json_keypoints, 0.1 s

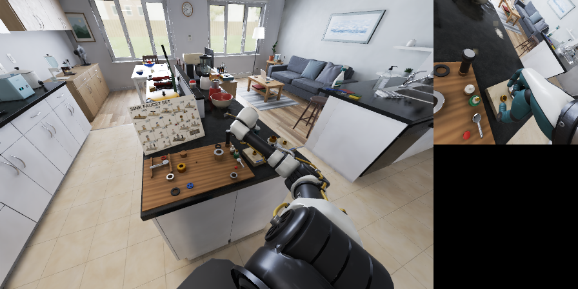R 419 -611 142, 0 0 -100, 35 -94 0, 27, tips 16 17 108, 16 75 108, 6 44 74, -10 40 66, -21 39 60. Base. Head -42 38. Camera 57 -64 624, 58 -52 -63, -67 -74 0
{"arm": {"points": [419.7, -610.9, 262.0, 411.2, -589.3, 142.0, 427.4, -633.5, 142.1], "thumb": [15.8, 17.3, 108.1], "index": [16.4, 75.1, 107.9], "middle": [5.9, 43.8, 74.0], "ring": [-10.1, 40.2, 65.8], "little": [-21.0, 38.8, 59.5]}, "base": [0.0, 0.0, 0.000], "head": [-0.733, 0.671]}

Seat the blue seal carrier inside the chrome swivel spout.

{"arm": {"points": [440.0, -557.5, 262.4, 428.6, -536.6, 142.4, 452.4, -577.8, 142.4], "thumb": [15.8, 16.8, 106.6], "index": [15.9, 77.2, 107.5], "middle": [6.4, 43.8, 74.3], "ring": [-10.1, 40.2, 66.6], "little": [-21.1, 39.4, 59.8]}}
